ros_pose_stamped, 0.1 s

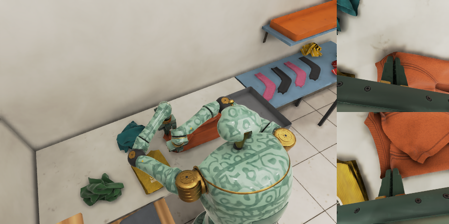R 423 167 842, 26 0 -97, 0 -100 0, 2. L 553 163 842, 1 1 -100, 0 -100 -1, 3. Base. Camera -184 417 1914, 62 -23 -75, -42 -91 -6
right_pose: {position: {x: 0.4233, y: 0.1666, z: 0.8415}, orientation: {x: -0.992, y: 0.001, z: -0.130, w: 0.001}}
right_gripper: {position: 0.0025}
left_pose: {position: {x: 0.5535, y: 0.1635, z: 0.8415}, orientation: {x: -1.000, y: 0.002, z: -0.003, w: 0.003}}
left_gripper: {position: 0.0031}
base: {forward: 0.0000, left: 0.0000, turn_left: 0.000}

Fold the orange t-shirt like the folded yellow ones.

right_pose: {position: {x: 0.4228, y: 0.1716, z: 0.8549}, orientation: {x: -0.992, y: 0.001, z: -0.130, w: 0.001}}
right_gripper: {position: 0.0000}
left_pose: {position: {x: 0.5531, y: 0.1685, z: 0.8548}, orientation: {x: -1.000, y: 0.002, z: -0.003, w: 0.002}}
left_gripper: {position: 0.0002}
base: {forward: 0.0000, left: -0.0001, turn_left: 0.000}
